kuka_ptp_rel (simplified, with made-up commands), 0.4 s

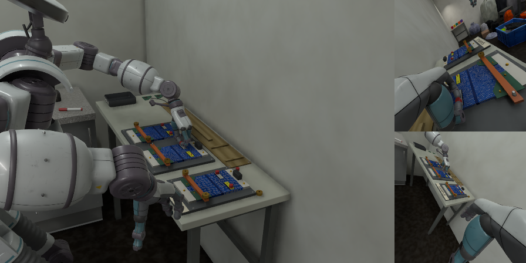R joints 97 132 -86 134 120 -46 -47, 296 -532 195, 0 0 -100, 83 56 1, 119, tips 21 -14 152, 30 130 154, 6 130 155. L joints 98 56 -93 100 108 -44 -49, 671 183 11, 1 -5 -100, -19 98 -5, 0, tips 22 -43 132, 27 -72 134, 9 -55 79. Torso joints 463. Base. Camera 41 -1286 824, 39 82 -42, 91 -42 2

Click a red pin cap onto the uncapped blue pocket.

R: PTP_REL {A1 0.01, A2 0.05, A3 -0.01, A4 0.03, A5 0.01, A6 0.00, A7 -0.03}
L: PTP_REL {A1 0.00, A2 0.03, A3 0.00, A4 0.05, A5 -0.01, A6 0.02, A7 0.01}
L: GRIP(0.2)
L: SET_thumb({thumb_x -3.9, thumb_y 19.3, thumb_z 9.0})
L: SET_index({index_x -4.1, index_y -18.1, index_z 10.6})
